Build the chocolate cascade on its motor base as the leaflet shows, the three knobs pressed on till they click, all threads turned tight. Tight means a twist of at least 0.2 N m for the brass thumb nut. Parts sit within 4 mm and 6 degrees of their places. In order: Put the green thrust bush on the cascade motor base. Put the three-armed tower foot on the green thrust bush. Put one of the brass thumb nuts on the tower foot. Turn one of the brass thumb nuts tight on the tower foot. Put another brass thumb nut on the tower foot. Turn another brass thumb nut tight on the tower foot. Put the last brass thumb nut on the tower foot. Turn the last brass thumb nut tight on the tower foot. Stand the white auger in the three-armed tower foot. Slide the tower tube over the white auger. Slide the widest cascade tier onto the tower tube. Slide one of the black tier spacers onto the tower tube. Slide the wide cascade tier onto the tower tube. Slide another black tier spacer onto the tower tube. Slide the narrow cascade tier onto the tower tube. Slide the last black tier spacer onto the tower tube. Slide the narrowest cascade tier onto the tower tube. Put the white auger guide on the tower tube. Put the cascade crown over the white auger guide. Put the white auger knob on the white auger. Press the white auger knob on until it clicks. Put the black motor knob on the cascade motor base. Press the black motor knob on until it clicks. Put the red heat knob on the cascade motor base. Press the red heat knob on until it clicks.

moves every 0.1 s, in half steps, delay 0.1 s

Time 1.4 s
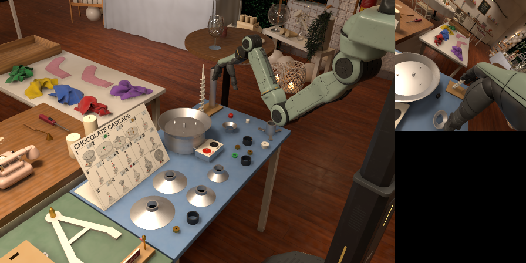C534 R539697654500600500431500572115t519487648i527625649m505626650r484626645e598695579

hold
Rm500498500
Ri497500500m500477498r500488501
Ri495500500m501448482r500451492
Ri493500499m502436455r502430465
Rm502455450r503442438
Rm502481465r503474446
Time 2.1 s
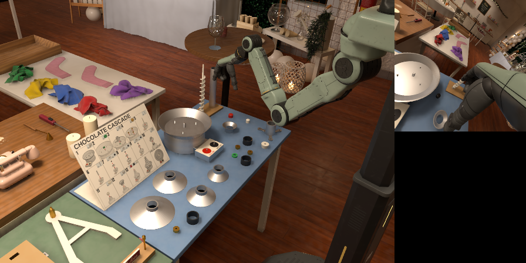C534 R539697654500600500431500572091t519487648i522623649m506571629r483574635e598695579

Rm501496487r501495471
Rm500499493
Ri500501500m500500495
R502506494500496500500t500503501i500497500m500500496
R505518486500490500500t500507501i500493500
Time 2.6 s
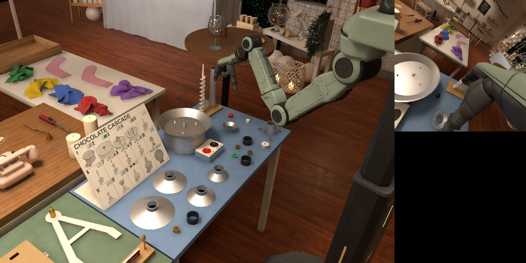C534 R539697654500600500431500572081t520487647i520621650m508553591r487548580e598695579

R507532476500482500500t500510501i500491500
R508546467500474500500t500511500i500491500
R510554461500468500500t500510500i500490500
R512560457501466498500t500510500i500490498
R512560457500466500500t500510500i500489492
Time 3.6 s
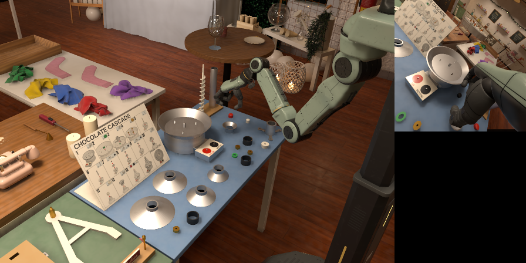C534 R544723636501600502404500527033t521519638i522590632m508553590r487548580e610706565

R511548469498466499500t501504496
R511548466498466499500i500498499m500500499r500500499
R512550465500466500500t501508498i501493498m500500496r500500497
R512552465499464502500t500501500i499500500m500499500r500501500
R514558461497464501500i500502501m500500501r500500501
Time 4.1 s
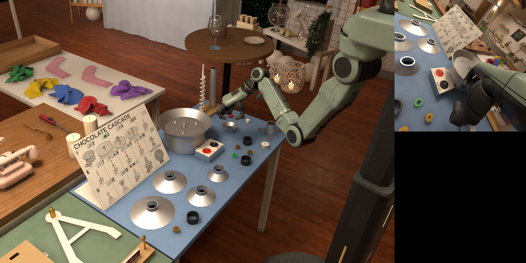C534 R547736627501600502400501494024t522526629i523585630m508553588r487548579e613709561

R514560461498466499500
R514560461498466499500t500499500i500501500
R515562457497466501500
R514562459499468502500
R513558463500470500500
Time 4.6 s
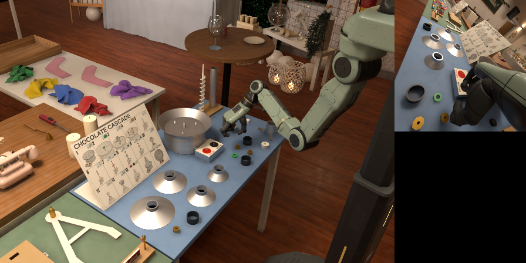C534 R551753616500600500408500461025t522526629i522587630m508553589r487548580e616711557

R510548471500476500500
R506534480500486500500
R504520491498492499500
hold
R499500502500500500500
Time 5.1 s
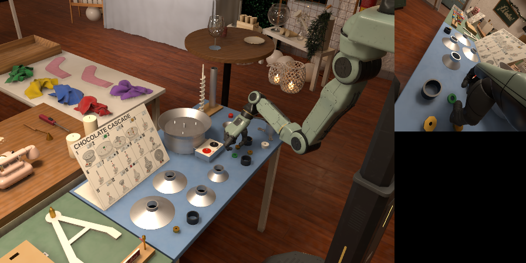C534 R553765609500600500417500444025t522526629i522587630m508553589r487548580e616711554

hold
hold
R501498498
R499498497
hold
R498500499
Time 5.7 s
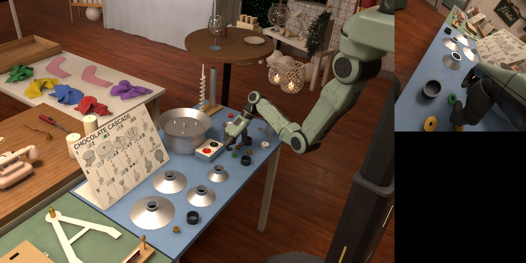C534 R553764608500600500417500444025t522526629i522587630m508553589r487548580e616712554

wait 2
R500502500
R500516500500502500500
R500534500
R501542498
R500540500
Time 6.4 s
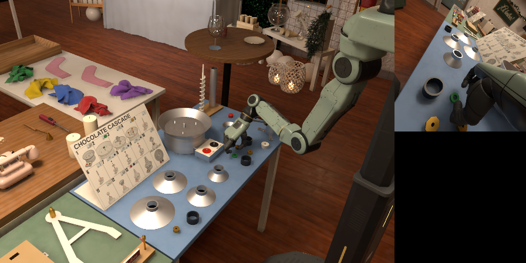C534 R553770608500600500416500445025t522526629i522587630m508553589r487548580e616712554

R500532500
R500522500
R500512500
hold
hold
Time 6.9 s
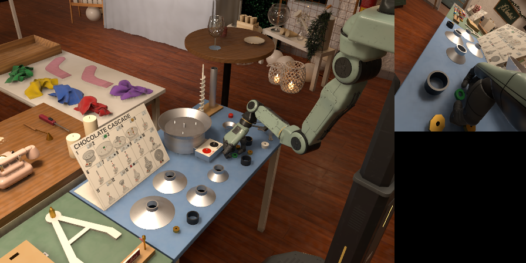C534 R553776608500600500416500445025t522526629i522587630m508553589r487548580e616712554

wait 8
Rt500503500i500497500
Rt500505500i500495500
hold
Rt500503500i501495500
Rt500502500i501495500
Ri501495500
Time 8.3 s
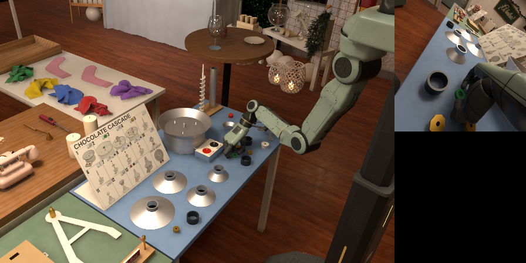C534 R553776608500600500416500445018t522530629i523582630m508553589r487548580e616712554

Rt500502500i500495500
Rt500503500i500495500
Rt500504500i500495500
Rt500500499i500499499
R500502500t500502498i500497498m500500497r500500497
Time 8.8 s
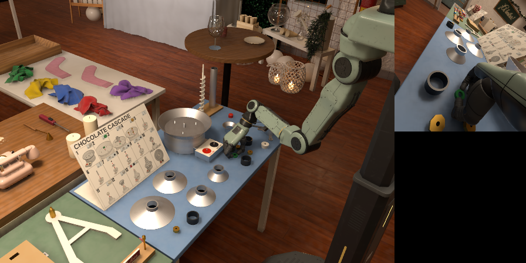C534 R553776608500600500416500445011t522533629i524575631m508553589r487548580e616712554

Rm500500496r500500496
R500500500t500504499m500500496
Rm500500496r500500496
Rm500500496
Ri500496499m500500496r500500497
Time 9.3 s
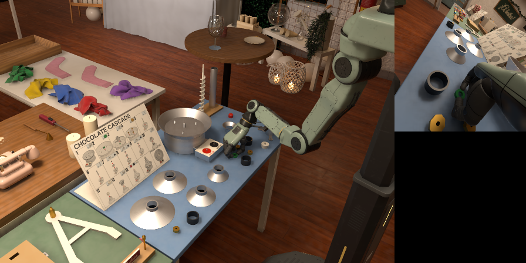C534 R553776608500600500416500445011t522534629i524575630m508553585r487548575e616712554

Ri501496499m500500496r500501497
R500492500
R500480500m500501497r500501498
R495466504
R485450511500504500500r500501498
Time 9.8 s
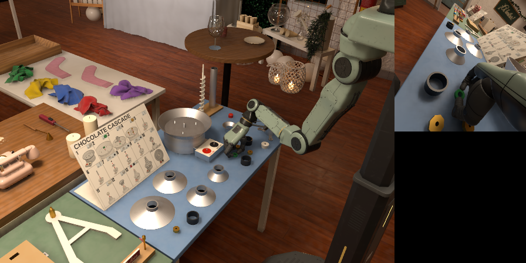C534 R553773608500600500416500445011t522535629i524575631m508554578r487549571e616712554

R472436520500506500500
R460424526500508500500
R455418527500508500500
R454414529500510500500
R452416528498510499500
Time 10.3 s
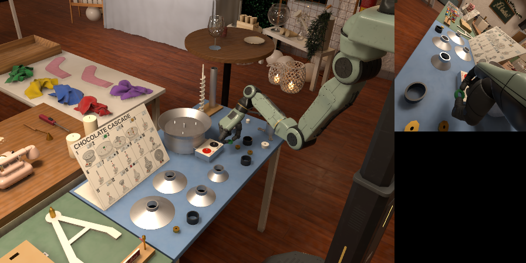C534 R544753614500600501413501451011t522535629i524575631m508554578r487550569e610708562

R447418524498512499500
R441426523500516500500
R432438521500518500500
R424462523500524500500
R414484526499530502500
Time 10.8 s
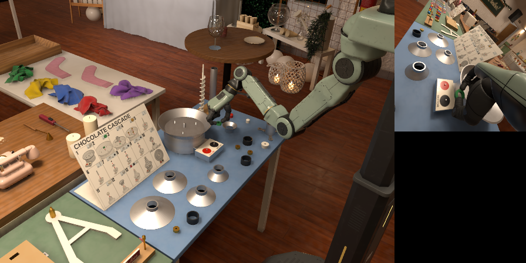C534 R527734621501600500407501464011t522535629i524575631m508554578r487550569e599701570

R408502532501532503500
R406514535502534501500
R409522535502534501500
R413526535503534502500
R423526532503530502500
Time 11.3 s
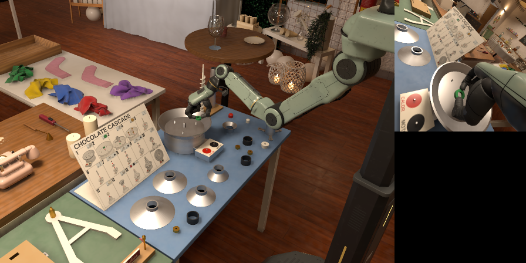C534 R502736630502600498400502494011t522535629i524575631m508554578r487550569e586692575

R439524526503524502500
R460524519503516502500
R483526508503508502500
R496522502
R503514499
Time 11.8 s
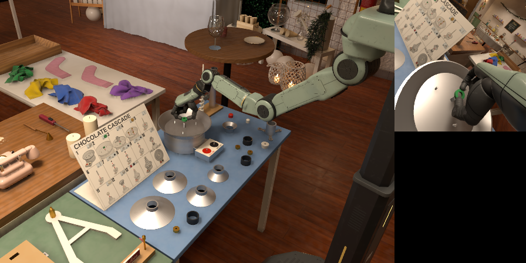C534 R490742635501600499401502510011t522535629i524575631m508554578r487550569e581687577

hold
hold
hold
R500502500499500497500
R500504500497500491500
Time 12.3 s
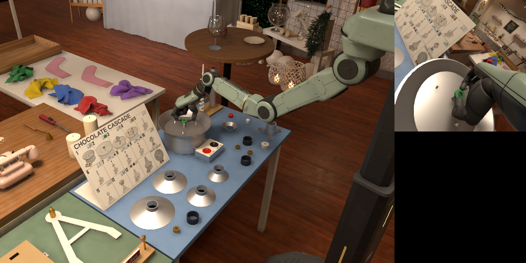C534 R490743635501600500401501511011t522535629i524575631m508554578r487550569e581688576

R498504499496500488500
R497504501495500489500
R500506500496500492500
R500508500
R500510500
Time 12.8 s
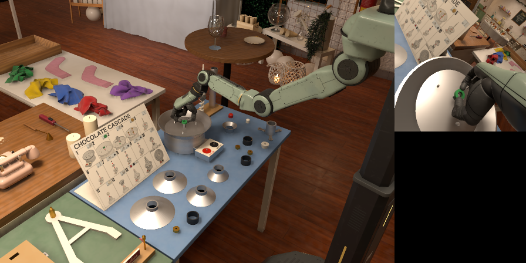C534 R490745635510599496401510510011t522535629i524575631m508554578r487550569e577682579

R500512500
R500510500
R500510500
R500512500
R500510500
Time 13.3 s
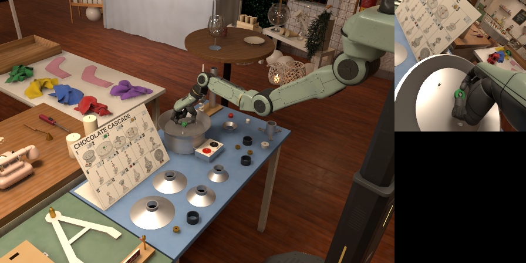C534 R490748635510599496401510510011t522535629i524575631m508554578r487550569e577682579

R500510500
R500510500
R500510500
R500510500
R500508500
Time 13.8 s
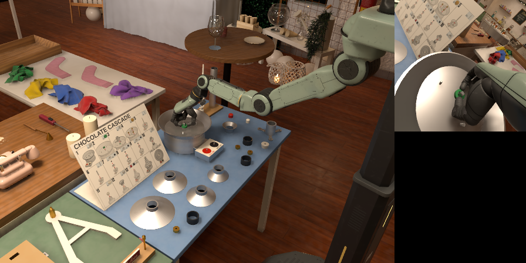C534 R490751635510599496401510510011t522535629i524575631m508554578r487550569e576682579

hold
hold
Rt501501499i500497499
Ri500499500
Rt500499500i500501500
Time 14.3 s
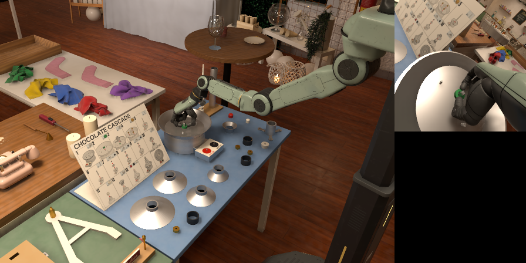C534 R490752635510599496401510510011t523535629i524575631m508554578r487550569e576681579

hold
Rt500498500i500501500
Ri500501500
Rt500496500i500503500
Rt500494501i499508500m500499503r500499503
Rt500495500m500499507r500499506
Rm500499509r500499507
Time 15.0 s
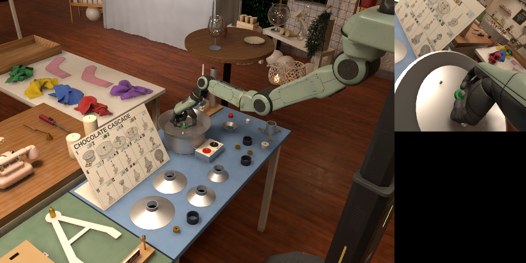C534 R490752635510599496401510510021t523528629i523583631m508553581r487549572e576682579

Ri499502500m500500507r500499507
Ri499502499m500500505
hold
Ri500501500r500500501
R500498500i500499500r500500501
R500488500
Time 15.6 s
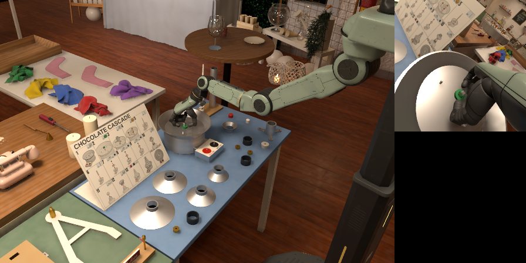C534 R490752635510599496401510510023t522527629i522586630m508552589r487548579e576682579

R501478498i500499500
R501474498
R500472500
R500474500
R500478500
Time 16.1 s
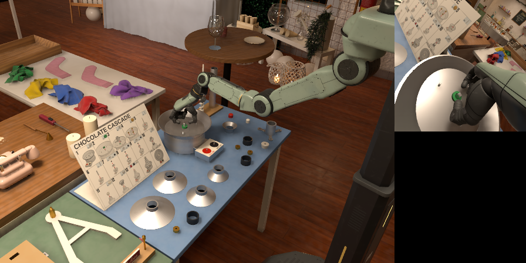C534 R491746635510599496401510510022t523527629i522585630m508552589r487548580e577682579

R500488500
R500494500
hold
hold
hold
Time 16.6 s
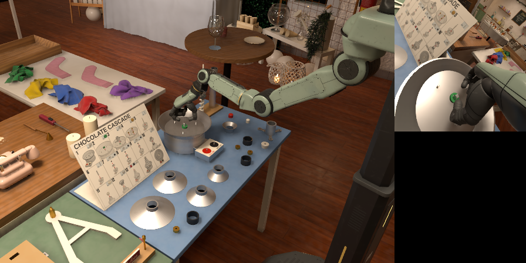C534 R491743635510599496401510510022t523527629i522585630m508552589r487548580e577682579

Rt500498504i499504506
Rt500488515i497516516
Rt500474520i497530518
Rt499466514i499533510
Rt497473504
hold
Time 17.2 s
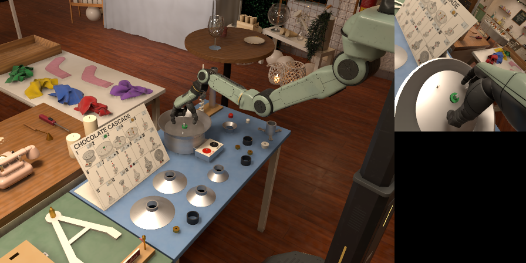C534 R491743635510599496401510510064t522501649i519617650m508552589r487548580e577682579

hold
hold
hold
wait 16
R515486503t500506501i500494501
R532472507499498502500t500509501i500490501
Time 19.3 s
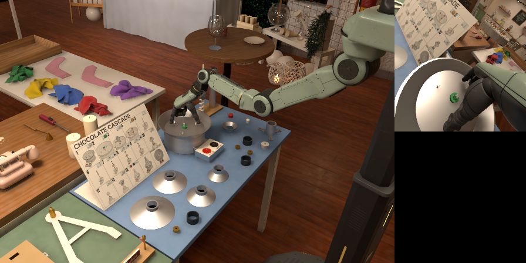C534 R491743635510599496401510510082t520488648i520624649m508552589r487548580e577682579

R558464511499494504500t500511501i500489501
R579462515499492504500t499510500i499490500
R592466517498492503500t499510500
R599468519498492503500t500504500i500495500
R604478518499490502500t500501500
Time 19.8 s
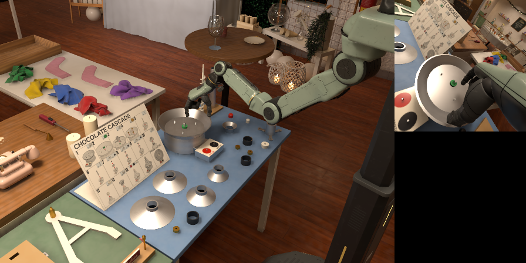C534 R513732639505600497400505504057t519505649i519608650m508552589r487548580e591692578

R606486519499492502500t500504500i501493500m500500499r500500498
R606498519497492501500t500501500i500499500m500500501r500500501
R606508519497494501500t500501500m500500501r500500501
R607516520499494502500r500500501
R605520521
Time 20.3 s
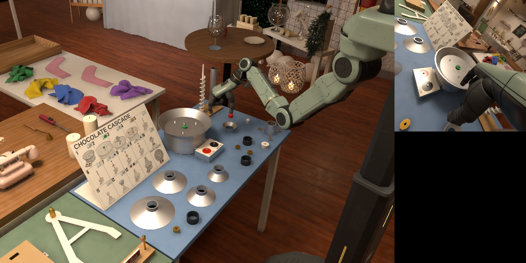C534 R541732644502600497400502497054t520506649i519606650m508552590r487548580e606699578

R604524522500496500500
R602526524
R602526524502498501500
R602526524
R601524525
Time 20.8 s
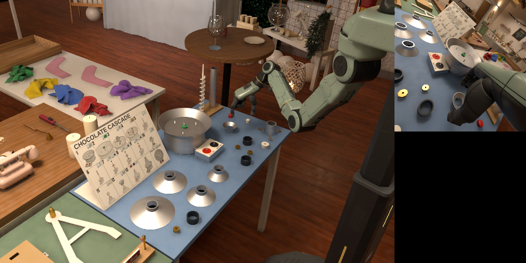C534 R570739650501600498400501495054t520506649i519606650m508552590r487548580e619702577

R602520528501498498500
R602520528503498499500
R600520527
R592520524
R582518522500500500500
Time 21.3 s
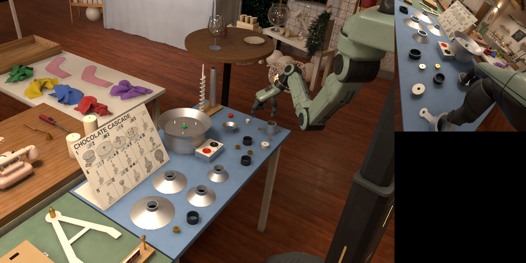C534 R595744657500600499400500494054t520506649i519606650m508552590r487548580e628701579

R558516515
R535514509501500498500
R515508503
hold
hold
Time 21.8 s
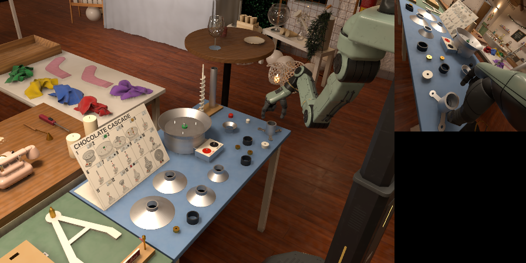C534 R606748660500600500400500494054t520506649i519606650m508552590r487548580e634700582

hold
R499516502t500501500i500497500
R499532502500498500500t500505500i500494500
R499540502i500494500
R499542502t500504500i500494500
